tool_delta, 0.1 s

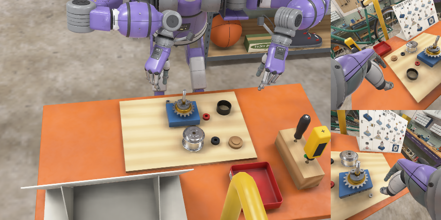R 11 999 1001, 12 99 -8, -58 0 -82, 12, tips 15 28 125, 15 66 126, 7 43 74, -10 40 66. L 346 960 990, -25 97 2, 7 0 100, 34, tips 15 -13 124, 15 -80 125, 6 -44 74, -10 -40 65. Camera 1119, 2 75 66, 100 -2 0

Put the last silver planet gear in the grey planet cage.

R494486520497499519499t500500500i500500500m500500500r500500499 L500500500500500500501t500500500i500500500m500501499r500500499
